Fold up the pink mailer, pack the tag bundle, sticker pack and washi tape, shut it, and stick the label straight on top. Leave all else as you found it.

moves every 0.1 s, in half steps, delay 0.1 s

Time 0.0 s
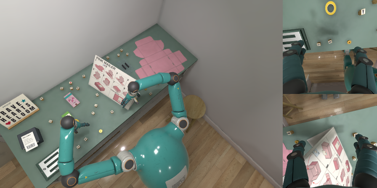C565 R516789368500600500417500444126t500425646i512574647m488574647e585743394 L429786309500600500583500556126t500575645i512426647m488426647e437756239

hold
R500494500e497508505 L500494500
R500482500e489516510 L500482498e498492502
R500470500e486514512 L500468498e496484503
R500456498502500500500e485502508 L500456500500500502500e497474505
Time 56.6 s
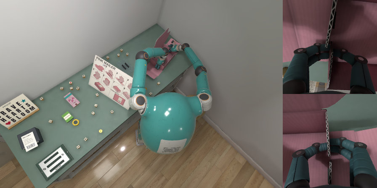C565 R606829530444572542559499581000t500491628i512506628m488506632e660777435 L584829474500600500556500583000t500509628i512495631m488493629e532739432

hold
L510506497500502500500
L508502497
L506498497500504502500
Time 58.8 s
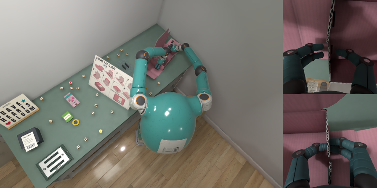C565 R606829530444572541559499581000t500491628i512506628m488505631e660777435 L585825473498600501559500580028t500523630i512478631m488478631e532737432

L507430495508498511500
L498430488509500509500e503434481
Re506512497 L483438482511500505500e483432476
L457462466509500495500e442434476
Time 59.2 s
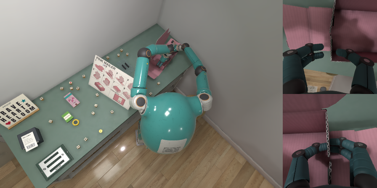C565 R606829530444572541559499581000t500491628i512506628m488505631e659777435 L585810471492599508559499581028t500523630i512478631m488478631e533725428

L434490449508502487500e408446474
L424504444508502483500
L425520442505502481500
L432532445507502481500
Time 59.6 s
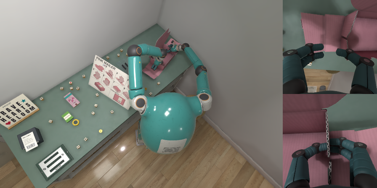C565 R606829530444572541559499581000t500491628i512506628m488505631e660776435 L571808460502599515559487580028t500523630i512478631m488478631e516713422

L439544450508500483500
L452540460504500485500
L468528476501502490500
L484518488
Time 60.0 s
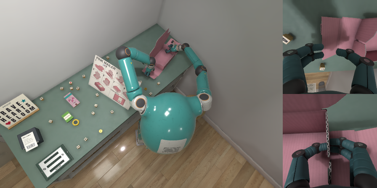C565 R606829530444572541559499581000t500491628i512506628m488505631e660776435 L559815450514597520557475578028t500523630i512478631m488478631e498712416

L496508499500500500500
hold
hold
hold
hold
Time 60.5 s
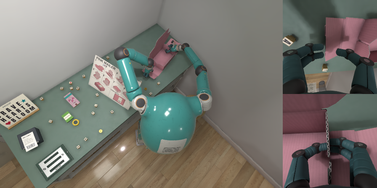C565 R606829530444572541559499581000t500491628i512506628m488505631e660776435 L558817449515597521557474578028t500523630i512478631m488478631e495713416

hold
L501504506
hold
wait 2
L501522504504500497500e485526508
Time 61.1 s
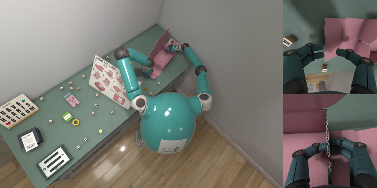C565 R606829530444572541559499581000t500491628i512506628m488505631e660776435 L558817449515597521557474578028t500523630i512478631m488478631e496713416

L501542504507500495500e478546515
L501556504507498493500
L508556511505500495500
L518538528496500503500
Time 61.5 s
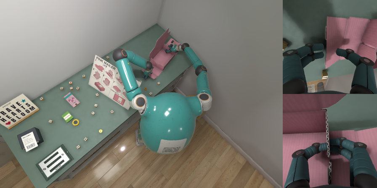C565 R606829530444572541559499581000t500491628i512506628m488505631e660776435 L558826450518595525556469577028t500523630i512478631m488478631e493721419

L529512547489500508500
L535490550491500509500
L532476544497498508500
L525460535509496505500e530472498
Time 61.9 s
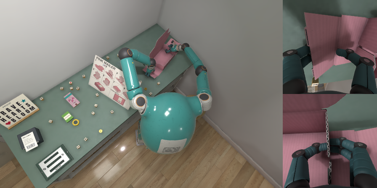C565 R606829530444572541559499581000t500491628i512506628m488505631e660776435 L565827458513597520557476578028t500523630i512478631m488478631e502724424

L518450528520496501500e518458487
L516450526528496498500e516456484
L516454526532494498500e516462486
L520458529532492498500e517480494
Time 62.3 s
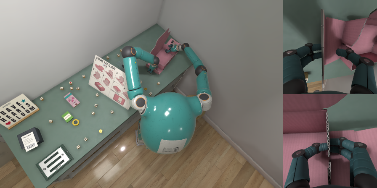C565 R606829530444572541559499581000t500491628i512506629m488505631e660776435 L569816464512592536555463575029t500523630i512477631m488477631e507717422

L525460535530492498500e518486498
L528466541526492500500e529492502
L531472546522492501500m500503499e533496506
L528480545516492502500m500504499
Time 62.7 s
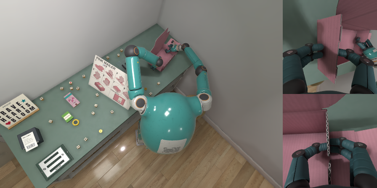C565 R605828530444571542559499581000t500491628i512506629m488505631e661776435 L574807472510582556550447569029t500523630i512478631m488476631e511713421

L521486537510494503500t500496500i500504500m500501500
L504490512506496503500t500496499i500503499m500502500
L486488488t500496498m500501500
L476486471502498502500t500497498m500502499
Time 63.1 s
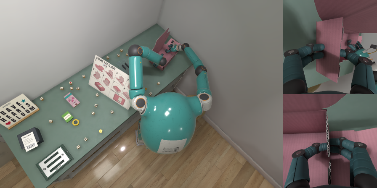C565 R606829530444572542559499581000t500491628i512506629m488505631e660776435 L577803476506578563548443566024t500521629i512480630m488478630e517712422

L471486464503496504500t500498499
L470488460503496504500i500501500m500502500e485476482
L470492460503498504500e485478482
L473494465501498504500t500499500i500502500m500502500
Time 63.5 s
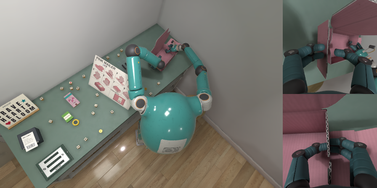C565 R606829530444572542559499581000t500491628i512506629m488505631e660776435 L570799467503576565548442566021t500518628i512481630m488479630e513708419

L478496473t500498500m500503500
L488498488500498502500t500497499i500503499m500503499
Lt500497499i500503499m500503499
Lt500503502i500499501m500500501
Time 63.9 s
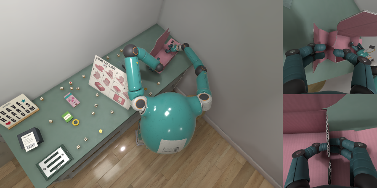C565 R606829530444572542559499581000t500491628i512506629m488505631e660776435 L566798462501576565548443566016t500516628i512483629m488482629e509705416

hold
hold
hold
R500502502500500500500
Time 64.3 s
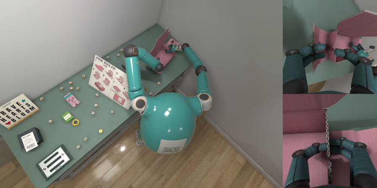C565 R606829530444572542559499581000t500491628i512506629m488505631e660776435 L566798462501576565548443566020t500519630i512482630m488482630e510705416

hold
R500506502
hold
hold
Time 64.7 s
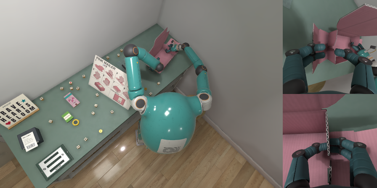C565 R606828530445572541558498581000t500490629i512505629m488505631e661775435 L566798462501576565548443566021t500519630i512482630m488482630e510705416

R500512502 L486516488502498500500t500499500
R500514500 L470532472506498499500i500501500m500501500
R500518500500502502500 L453546454510498499500
R502524500 L446558445514496498500e483548525
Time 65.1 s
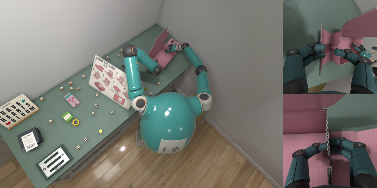C565 R606828530445572542559498581000t500490629i512505629m488505630e660776435 L562802458500574568548440565019t500519630i512482630m488482630e508707417

R502526500 L453566454516494498500e501566536
R502528500501500504500 L470568472518492498500e517580546
R502528500501500504500 L496556503518492498500e534578544
L520540529514492498500t500503500i500496500m500497500e543556530
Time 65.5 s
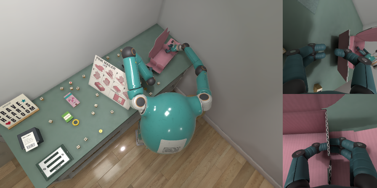C565 R606828530444572542559499581000t500490628i512505629m488505630e660776435 L553816449498565576543432559019t500518630i512483630m488482630e507721424

L531518546e534524513
L533498550502498500500t500504500i500496500m500496500e523498503
L535488550511500492500t500507500i500495500m500495500e515502504
Re501516496 L535486550522500485500t500505500i500497500m500497500e511520509
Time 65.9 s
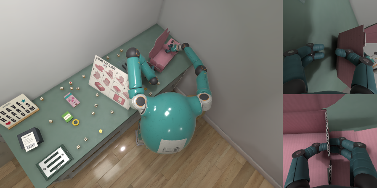C565 R606828530445572542559499581000t500490628i512505629m488505631e660776435 L560818459497559580540427555026t500522630i512479630m488479630e514728428

L533486550528500480500t500509500i500494500m500494500e512528511
Re499514494 L533484550526500480500t500508500i500495500m500495500e511526509
L535490548516500488500t500507500e509520507
L536484554509502495500e516500502
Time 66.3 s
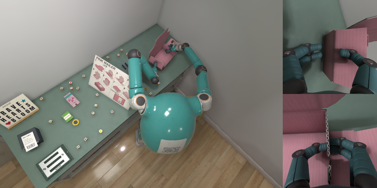C565 R606828530445572541559499581000t500490628i512505629m488505631e660776436 L568814469504543590529413541041t500531629i512473631m488473631e517733431

L533496546495502505500
L530494542484500512500
L523494533476500517500t500500501
L516500526472500520500t500499501
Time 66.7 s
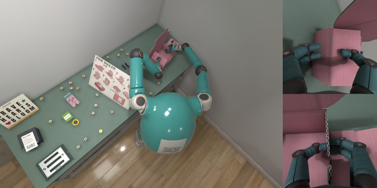C565 R606828530445572542559499581000t500490628i512505629m488505631e660776436 L574812478501549587534417545044t500533629i512472631m488472631e521731430

L513502520471500520500t500498501
L510504517469500521500t500498501
L510506515469500523500
L508508513469500523500e533484493
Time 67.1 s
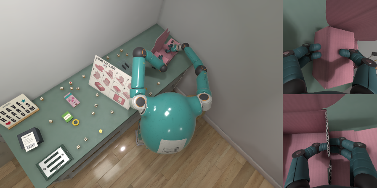C565 R606828530445572542559499581000t500490628i512505629m488505631e660776435 L577813482492566575545436562041t500530629i512472631m488472631e525725428

L508510513469500523500t500500501
L506510511469500523500
L503514510469500523500
L503514510469500523500
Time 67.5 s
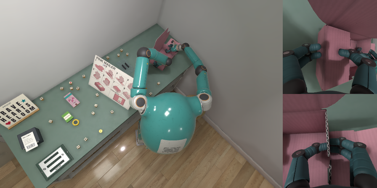C565 R606828530445572542559499581000t500490628i512505629m488505631e660776435 L578814483480579558554459574040t500529629i512472631m488472631e532723428

L501516508469500523500
L501518506469500523500
L499524506469500524500
L501528504471500522500t500498501i500503500m500503500
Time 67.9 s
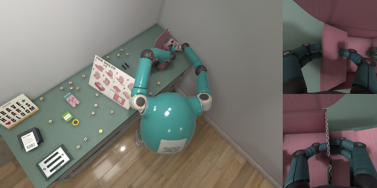C565 R606828530445572542559499581000t500490628i512505629m488505631e660776435 L578816484467586539558486580040t500529629i512472631m488472630e539729429

L500534502482500515500t500497499i500503499m500503499
L499538504
L496540503t500497499i500503499m500503499
L496540503i500503500m500503500
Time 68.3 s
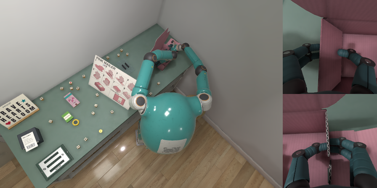C565 R606828530445572542559498581000t500490628i512505629m488505631e660776436 L578822484460587530559500581036t500526628i512473629m488473629e546738430

L496538501t500498500i500503500m500503500
L496532499500500500500t500497500i500504500m500504500
L494522497504500497500i500504500m500504500
L494510497509500495500t500496499i500505500m500504500
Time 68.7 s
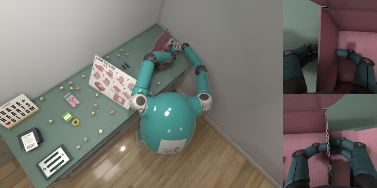C565 R606828530445572542559499581000t500490628i512505629m488505631e660776435 L578827483461587530559499581032t500524628i512476629m488476629e546741430

L491504495513500492500t500495499m500504500
L491504493513498490500t500494498i500504500m500505500
L491504493511498492500t500492497i500504500
L491504493507500495500t500491496i500505499m500504500
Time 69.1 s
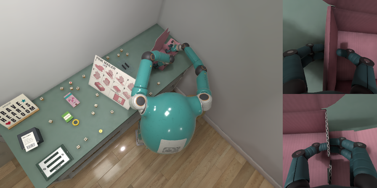C565 R606828530445572542559499581000t500490628i512505629m488505631e660776435 L578827482467586538559487580027t500524629i512480629m488480629e542737430

L491506493500500500500t500489495i500505498m500504499
L489506491495498505500t500488494i500505498m500504499
L491506493489498510500t500487494i500504499m500504500
L492506497488500514500t500486493i500504499m500506498
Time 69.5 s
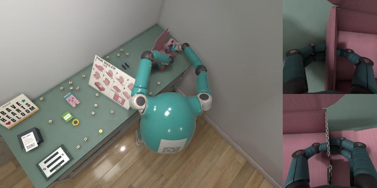C565 R606828530445572541559499581000t500490628i512505629m488505631e660776435 L577827481466586538559488580021t500523630i512485628m488484629e541736430

L494508497491498521500t500486493i500504499m500506498
L495510495496496529500i500505499
L494514497499496522500t500487493i500506498m500506498
L494518497500498514500t500487493i500507497
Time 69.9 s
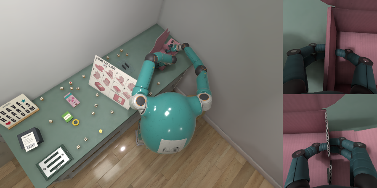C565 R606828530445572541559499581000t500490628i512505629m488505631e660776435 L577827481453582534558500581018t500520629i512485629m488485629e548740429

L492518497i500507496m500507497
Lt500487494i500508496
L492516497496498503500
Lt500486493i500508495m500507497
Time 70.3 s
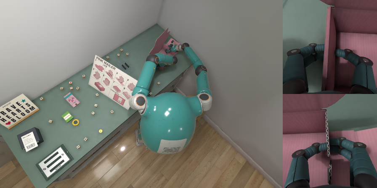C565 R606828530445572542559499581000t500490628i512505629m488505631e660776435 L577827481451580534558501581017t500519628i512485629m488485628e551742429

hold
L494514497498500502500
L494510497497502494500t500485493i500510495m500508497
L496504499496502488500
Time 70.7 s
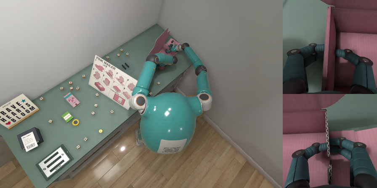C565 R606828530445572542559499581000t500490628i512505629m488505631e660776436 L577827481452581534558501581016t500519628i512486628m488486628e551742429

L494502499502502488500
L494502497511500488500t500482490i500513494m500512496e482474500
L494500497515498490500
L494500497515498490500t500480487i500513493m500513494
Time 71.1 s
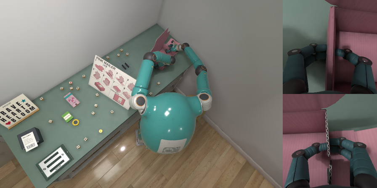C565 R606828530445572541559499581000t500490628i512505629m488505631e660776435 L577827481461584538559491580015t500519630i512487629m488486629e545737430

L494502499509498493500
L496502499506498497500
hold
L496502499498500502500
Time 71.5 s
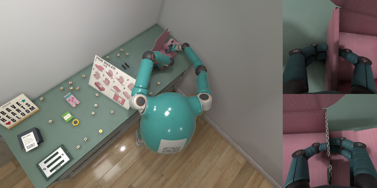C565 R606828530445572541559499581000t500490628i512505629m488505631e660775435 L577827481465583543558483579014t500519631i512488629m488486629e543734429

L496502499495500505500
L496504501491498507500
L496506501487498510500
L496506501488498512500
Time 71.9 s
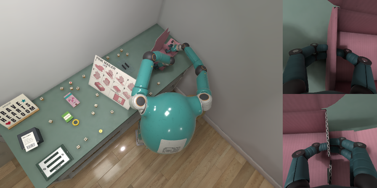C565 R606828530445572541559499581000t500490628i512505629m488505631e660775435 L577827481462584539559490580013t500518630i512488629m488487629e544735430

L498508498490498516500
L498510498494498517500
L498514500498498514500
L496518501498498512500
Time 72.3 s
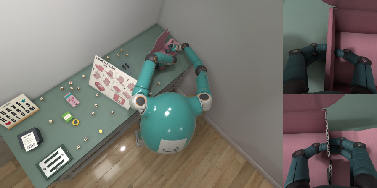C565 R606828530445572541559499581000t500490628i512505629m488505631e660775435 L577827481453581534558500582013t500517629i512487629m488487629e549740429

hold
hold
L496510499495502495500
L496504499496504486500
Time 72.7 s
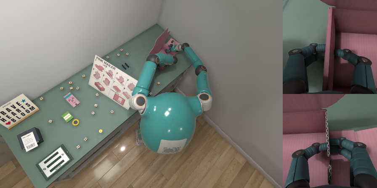C565 R606828530445572542559499581000t500490628i512505629m488505631e660776435 L577827481451580533558501582013t500517629i512487629m488487629e551741429

L496502499506504485500
L496500499514502486500
L496500499516500486500
L496500499518498487500
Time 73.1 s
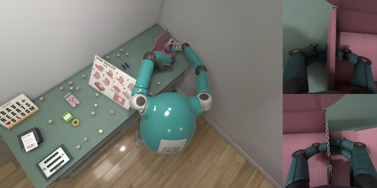C565 R606828530445572541559499581000t500490628i512505629m488505631e660776435 L576827481462584540559489580012t500517630i512488628m488487629e545736430

L496498499517498490500
L496498499513498492500
L496500499507498495500
Lt500480486m500512495
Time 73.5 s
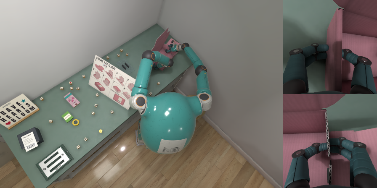C565 R606828530445572541559499581000t500490628i512505629m488505631e660775435 L576827481468582548558477578013t500518631i512490628m488487629e542733429

L498500500495498505500
L498502500487498510500
L498504502482498513500
L498506502482498517500
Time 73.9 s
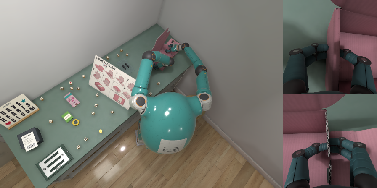C565 R606828530445572541559499581000t500490628i512505629m488505631e660775435 L576827481464583542559486580012t500517631i512489628m488487629e543734429

L498508500486498518500
L498512500491498519500
L498514500496498517500
L498518500499498510500
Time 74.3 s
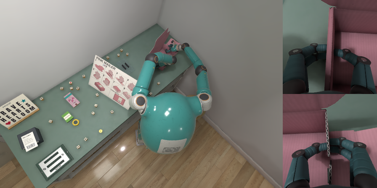C565 R606828530445572541559499581000t500490628i512505629m488505631e660775435 L576827481452581534558500581011t500516629i512488629m488488629e549740429

Lt500484489i500513492
L496518501
L496518501496500503500
hold
hold
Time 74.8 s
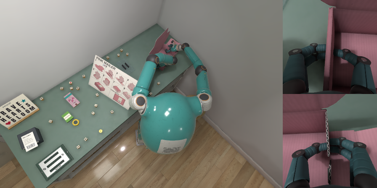C565 R606828530445572542559499581000t500490628i512505629m488505631e660776435 L576827481450580534557501582011t500515628i512488629m488487629e551741429

L496522501499500504500t500485491i500512493m500510496
L496526503501500506500t500487493i500510494m500508497
L496528503501500506500t500488494i500507497
L494532503499500506500t500490495m500507498
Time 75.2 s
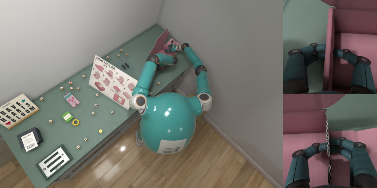C565 R606828530445572542559499581000t500490628i512505629m488505631e660776435 L576827481449579535557501582011t500515628i512487628m488487629e552742428

L494532503i500507498m500507498
L494532503499500504500t500492496i500506498m500507498
hold
L494532501t500492497m500506499
Lt500493497i500506499
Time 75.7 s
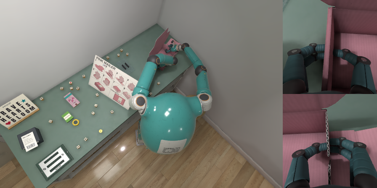C565 R606828530445572542559499581000t500490628i512505629m488505631e660776436 L576828481449579535557501582011t500515627i512486628m488486628e553743428

hold
L494530501t500494498i500505499
L498516500496500499500m500505500
L500504498495502493500t500495499i500504500m500504500
L500502498501506492500t500495498
L500504500505506495500i500503500m500503500
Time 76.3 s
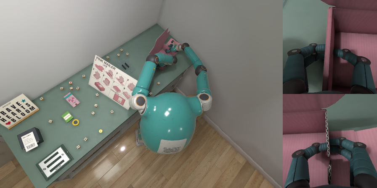C565 R606828530445572542559499581000t500490628i512505629m488505631e660776435 L577827481452581533558501582012t500516629i512487629m488486629e550741429

L500512500506504501500
L498520502505502507500
L496526503501498510500t500495497i500502500
L496530503499496508500m500502500
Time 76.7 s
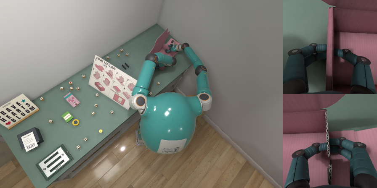C565 R606828530445572542559498581000t500490628i512505629m488505631e660776435 L577828481454580539560497580011t500515629i512487629m488487629e550739429

L495532505499498508500t500496498i500502500
L495536505499498510500
hold
hold
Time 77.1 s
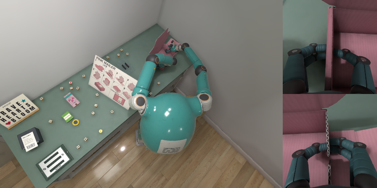C565 R606828530445572542559498581000t500490628i512505629m488505631e659776435 L576828481451579538559498580011t500514628i512487628m488487628e551741429

hold
L495536505499496510500t500498499
L495536505498494512500i500501501m500501501
L497536505498494512500t500499500
